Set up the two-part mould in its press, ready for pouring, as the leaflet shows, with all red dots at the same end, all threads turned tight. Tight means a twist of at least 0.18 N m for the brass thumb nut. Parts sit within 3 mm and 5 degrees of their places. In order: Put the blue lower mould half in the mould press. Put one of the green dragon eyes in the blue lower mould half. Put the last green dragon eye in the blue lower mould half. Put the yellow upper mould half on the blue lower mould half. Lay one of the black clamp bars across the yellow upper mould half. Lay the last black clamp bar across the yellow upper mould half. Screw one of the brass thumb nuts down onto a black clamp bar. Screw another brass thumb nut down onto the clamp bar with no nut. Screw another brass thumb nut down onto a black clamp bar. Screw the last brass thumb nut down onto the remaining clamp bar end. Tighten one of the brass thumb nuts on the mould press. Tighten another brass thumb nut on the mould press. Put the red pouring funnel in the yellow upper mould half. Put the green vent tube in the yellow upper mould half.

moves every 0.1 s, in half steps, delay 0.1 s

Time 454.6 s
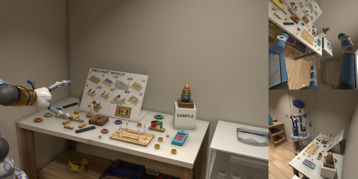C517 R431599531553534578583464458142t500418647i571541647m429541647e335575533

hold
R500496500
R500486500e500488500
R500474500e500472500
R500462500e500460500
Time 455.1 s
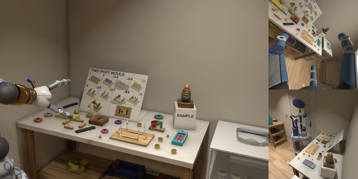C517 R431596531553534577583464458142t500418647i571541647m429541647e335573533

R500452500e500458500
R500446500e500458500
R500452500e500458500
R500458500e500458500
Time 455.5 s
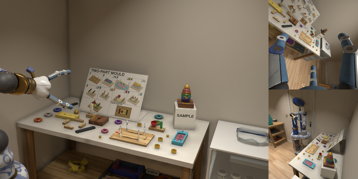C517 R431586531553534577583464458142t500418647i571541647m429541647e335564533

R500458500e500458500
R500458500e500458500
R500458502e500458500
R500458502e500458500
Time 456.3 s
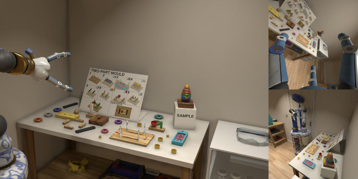C517 R431568531553534577583464458142t500418647i571541647m429541647e335546533

R500458500e500458500
R500462500e500458500
R500470500e500458500
R500482500e500470500
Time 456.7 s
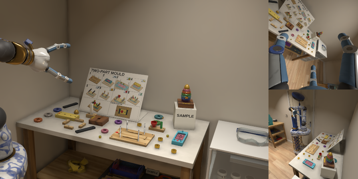C517 R431560531553534577583464458142t500418647i571541647m429541647e335537533

hold
hold
hold
hold
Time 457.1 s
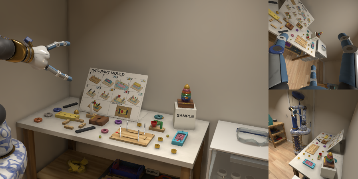C517 R431559531553534577583464458142t500418647i571541647m429541647e335535533

hold
B502492492
B505479477
B507464461
B508456453
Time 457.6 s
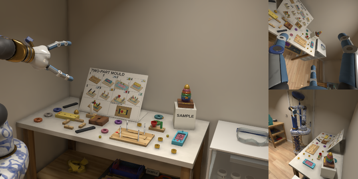C517 R436559529557534575581464454142t500418647i571541647m429541647e344535536

B509456453
B508464461
B505477475
B503490489
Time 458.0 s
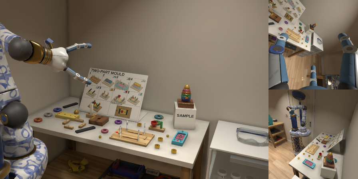C517 R456559522566534567575464445142t500418647i571541647m429541647e362535541

B510493488
B521487476
B532478462
B539472454
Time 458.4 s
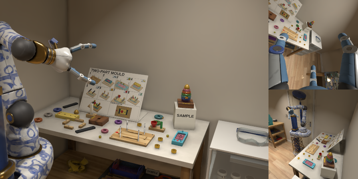C517 R460559523569534564572464441142t500418647i571541647m429541647e370535548

B542469451
B540470452
B534475459
B525482470
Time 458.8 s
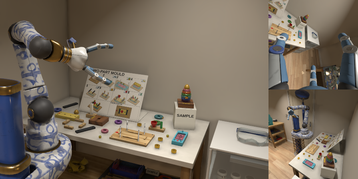C517 R477559526578534553563464431142t500418647i571541647m429541647e389535564

B514491484
hold
hold
hold
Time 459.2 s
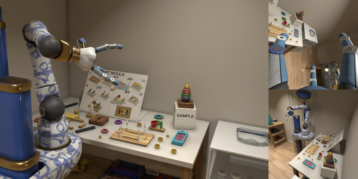C517 R481559527580534550560464429142t500418647i571541647m429541647e393535566

hold
hold
hold
R502502500
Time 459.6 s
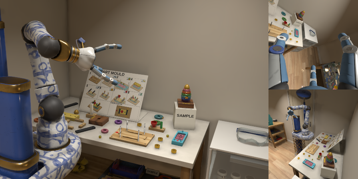C517 R481559526580534550560464429142t500418647i571541647m429541647e393535566

R512516499498498507500
R534548498488494519500
R565592499475490533500
R589634503459482545500e555486446
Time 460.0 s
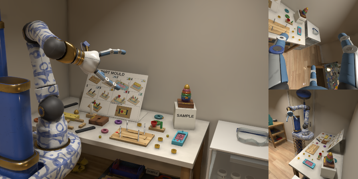C517 R488570526572548550567466434142t500418647i571541647m429541647e398534562

R606666511442470551500e579488437
R618682521425456545500e605494442
R633684540411442532500
R649668571405426515500
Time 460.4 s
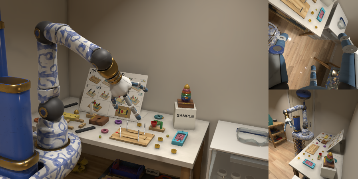C517 R510608530538587532592468476142t500418647i571541647m429541647e420533550

R659646612410412495500
R658622659425402479500
R639602699443402469500
R604582716460410464500e590540550
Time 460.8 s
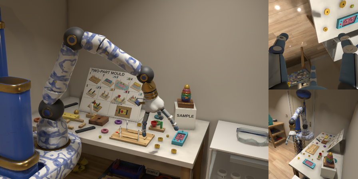C517 R545637564538592505571467562142t500418647i571541647m429541647e448540554

R566562702478424468500
R532542657490444478500
R512522592497468486500
R503506536
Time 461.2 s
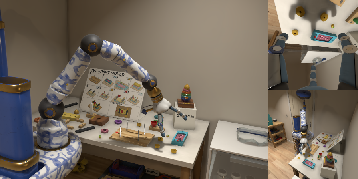C517 R552644591547587512542466584142t500418647i571541647m429541647e458546562

hold
hold
R500488500t500504500i497498500m503498500
R504476501500498500500t500509500i492495500m508495500
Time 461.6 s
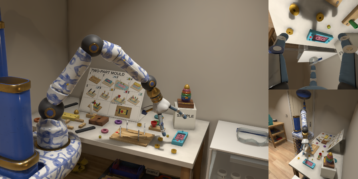C517 R552644592548587513541465584142t500419647i570540647m430540647e458545562

R520480505496496509500t500512500i490494500m510494500
R536496514491492521500t500510500i491495500m509495500
R545520518487490530500t500507500i491495500m509495500
R545540516486490536500t500505500i491495500m509495500
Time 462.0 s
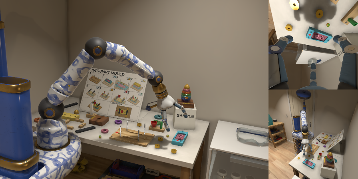C517 R559644595532594509540478589115t500433647i556532647m444532647e466552563

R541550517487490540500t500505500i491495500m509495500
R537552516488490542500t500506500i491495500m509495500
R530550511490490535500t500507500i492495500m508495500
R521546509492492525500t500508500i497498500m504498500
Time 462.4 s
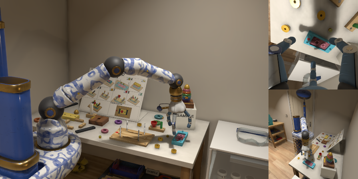C517 R565654597506600503538495592096t500440647i547527647m453527647e486576569

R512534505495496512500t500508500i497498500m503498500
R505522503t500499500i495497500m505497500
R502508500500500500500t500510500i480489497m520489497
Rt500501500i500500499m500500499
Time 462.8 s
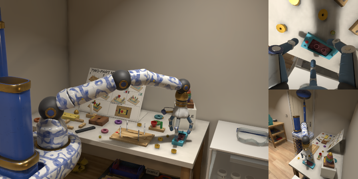C517 R566659598501600501536499593079t500446647i539522647m461522647e490586572

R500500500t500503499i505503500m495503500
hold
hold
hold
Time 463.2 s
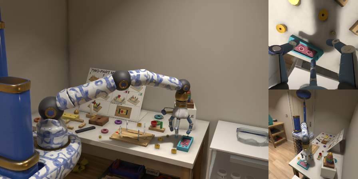C517 R566659598501600501536499593084t500449646i543525647m457525647e490585572

hold
R500480498500500498500
R504464491501500496500
R512464458503500487500
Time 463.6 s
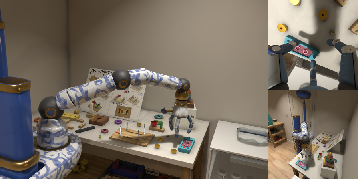C517 R567655597502600501536498593085t500449646i544525647m456525647e489583571

R525478424504500483500
R528500413501502498500
R526524428497502515500
R516536457496500517500
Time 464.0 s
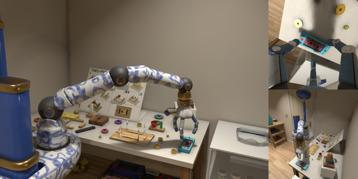C517 R572655581504600502537496593085t500449646i544525647m456525647e491584563

R505530480496500509500
R499516494
hold
R500502502500500500500
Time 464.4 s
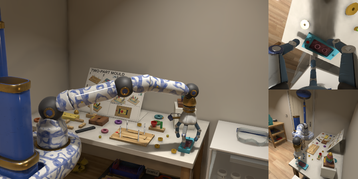C517 R572659579500600501537499593085t500449646i544525647m456525647e493590563

hold
hold
R502512500
R502526500
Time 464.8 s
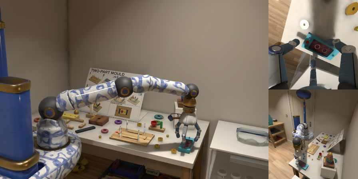C517 R573660579500600501537499593085t500449646i544525647m456525647e493591564

R502538500
R500540500
R500534500
R500522500
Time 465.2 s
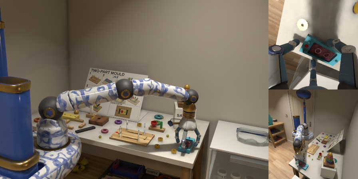C517 R573668579499600501537499593085t500449646i544525647m456525647e494594563

hold
hold
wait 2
Rt500503500i498499500m502499500
Rt500509500i493496500m507496500
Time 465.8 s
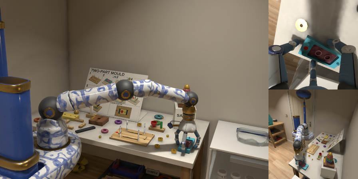C517 R573669579500600501537499593082t500451646i543525647m457525647e494594563

Rt500512500i490494500m510494500
Rt500512500i490494500m510494500
Rt500507500
Rt500502500i496498499m504498499
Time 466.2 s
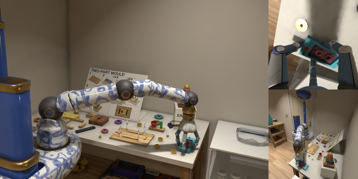C517 R573669579500600501537499593064t500461647i536520647m465520647e494594563

Rt500506498i489494497m511494497
Rt500511497i483491495m517491495
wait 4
Ri484493495
hold
hold
R498484500
R496468501501502498500
R482452509503510489500
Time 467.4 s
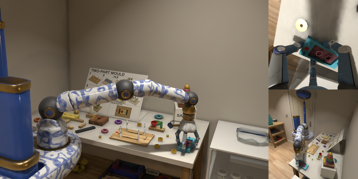C517 R573667579500600501537499593061t500462646i534519646m465519646e493592563

R463444515505520478500m517494496e443366479
R447444517510526467500e419346479
R437452521515528459500e400354487
R430460523520532456500
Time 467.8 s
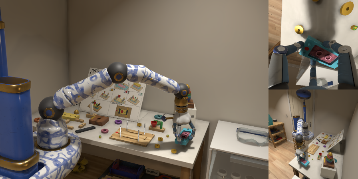C517 R565657582519598504549486586061t500463646i534519646m466520646e478562560

R421464530528536454500
R413462531534542461500
R408460535536546479500
R408460537538548497500
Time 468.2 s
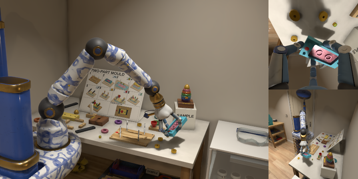C517 R546647590551585514565452559061t500463646i535519646m466520646e454543563

R410460538538550511500i483494495m516493495
R410460538537550518500
R409460541534550523500
R411460540529550528500
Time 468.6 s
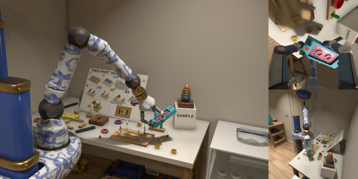C517 R530640597550585518582447523061t500463646i534519646m466520646e437536564

R417460539518548541500
R419464538506544552500
R421472540496542559500
R421488540487542557500
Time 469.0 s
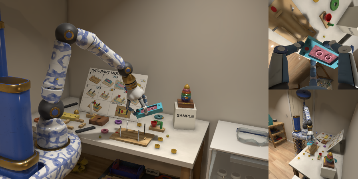C517 R511633604528595514595473487061t500463646i534520646m465519646e431535565

R427524536483538547500
R441564527485530532500
R468600514492516516500
R490612502498506507500
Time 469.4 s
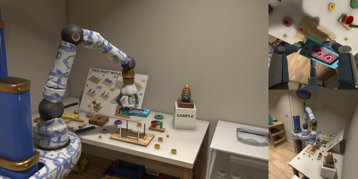C517 R497641611501600501593499464061t500463646i534520646m465519646e438538574

R500602498i484494496m518494495
R500578498e540522521
R500550500
R500528498
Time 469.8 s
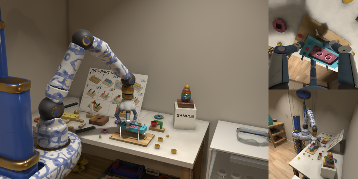C517 R496660611499600500593501462061t500463646i534520646m466520646e447543579

R498510500
hold
R500498500
hold
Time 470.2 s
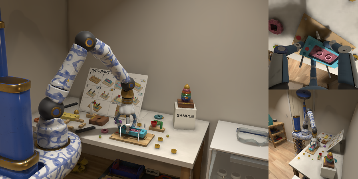C517 R496663611500600500593501463061t500463646i534520646m466520646e447544580

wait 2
R498500500500500498500
R498504500i482494495
R498506500
R498508500
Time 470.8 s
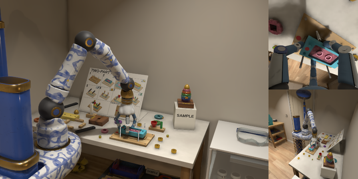C517 R496664611500600500593500463061t500463646i534520646m466520646e448544580

R498510500
R500510500
R500510500
hold
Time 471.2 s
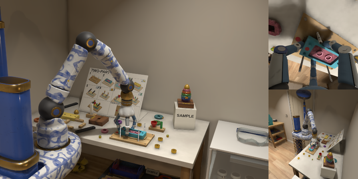C517 R496666611500600500593500463061t500463646i534520646m466520646e449545581

hold
Rt500507498i483494496m517494495
R500500500t500504499i492497498m508497498
R500500500502502500500t500499500i500500501m500500501
Ri501500500m499500500
Rt500498500i501501500m499501500
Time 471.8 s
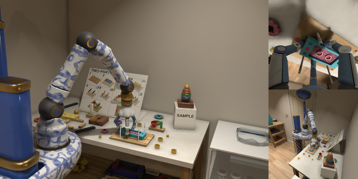C517 R496666611500600501592500462064t500462646i536521647m465521647e449545581

Rt500498500i501501500m498501500
R500498500t500497500i502502500m497502500
R500486500500498500500t500491501i507504500m492505500
R500474500i506503500m494503500
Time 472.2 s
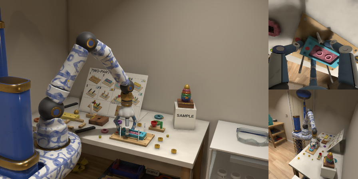C517 R496665611500600501593500463076t500455647i540524647m459524647e448544581

R500466500t500494500i504502500m497502500
R500466500
R500478500
Rt500499500
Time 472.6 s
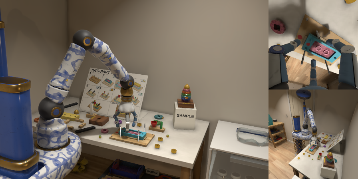C517 R496659611501600501593500463081t500452646i542525647m458525647e445542578

hold
hold
hold
R500482498500496498500t500503500i498499500m502498500
R495466497501492496500t500509500i493496500m507495500
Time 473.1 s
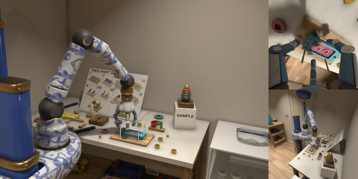C517 R496657611501600501594499465079t500453646i542524647m459524647e444542578

R471456493510478483500t500512500i490494500m510494500
R448456488518462471500t500512500i490494500m510494500
R427464481514448472500t500512500i489494500m511494500
R421476478502440483500t500512500i489494500m511494500
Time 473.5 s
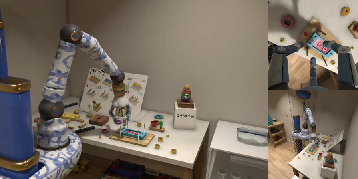C517 R486650608516598512598485487054t500466647i531518647m469518647e428534566

R420490482491434498500t500512500i489494500m511494500
R420500482482432509500t500502500i497498499m503498499
R422514484477434516500t500506498i491495497m508495497
R431530486476440520500t500503500i496497500m504498500
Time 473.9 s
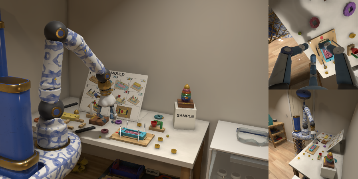C517 R470649604509599508593489536033t500475646i522513646m478512646e420532560

R448548488481450517500t500504499i495497499m505497499
R469556493490462511500t500499501i501500501m499501501
R487548497497478505500t500502499i498499499m502499499
R496534499t500506498i492496497m507496497
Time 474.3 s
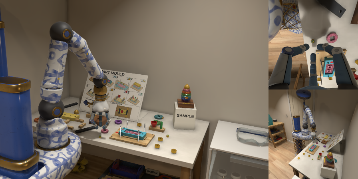C517 R462660602500600500579500561026t500478646i518510646m482511646e426534566

R498518500t500501500i499499500m501499500
R500506500t500503499i495497498m505497498
Rt500496502i505503502m496502502
hold
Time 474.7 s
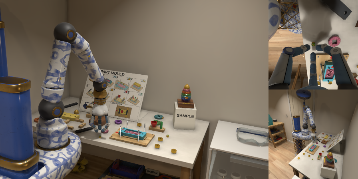C517 R461662602500600501579500561018t500482645i514508644m486508644e428534568

R500500500
R500510500i502501501
R500524500500498500500
R502532500
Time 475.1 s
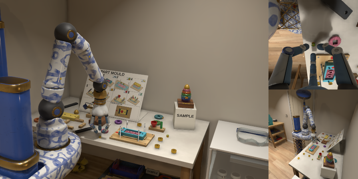C517 R462664602500600501579500562026t500478647i519511646m482510646e430535570

R500534500
R500528500
R500518500
hold
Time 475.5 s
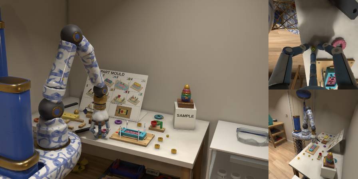C517 R462670602500600501579500562026t500478647i519511647m482510646e434537574

hold
R500500500
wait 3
Rt500505500i496498500m503498501
hold
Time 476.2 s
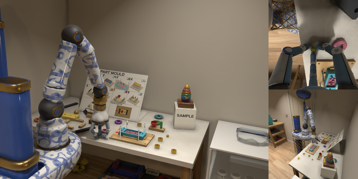C517 R462671602500600501579500562023t500481647i517510647m483510647e434537574

Rt500505500i496497500m504498500
Rt500505500i496497500m505497500
Rt500505500i496497500m505497500
Rt500505500i495498500m505497500
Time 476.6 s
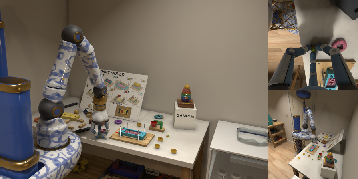C517 R462671602500600501579500562012t500487647i513507647m488507647e434537574

Rt500505500i495498500m505497500
Rt500503498i496498497m504498497
Rt500506496i492495495m509495494
Ri491495494m510495494
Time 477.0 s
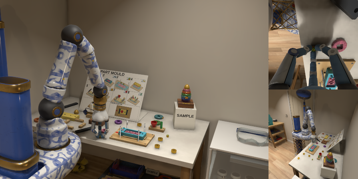C517 R462671602500600501579500562009t500488646i512506647m489506647e434537574

Rt500506497m509495495
hold
Ri492496496
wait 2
R500486500500498500500
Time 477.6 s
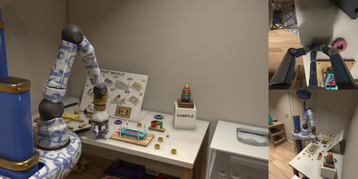C517 R462671602500600501579500562009t500488646i512506646m489506647e434537574

R504470501500496500500
R519450504501484498500
R538438505504472493500
R557436507512458481500
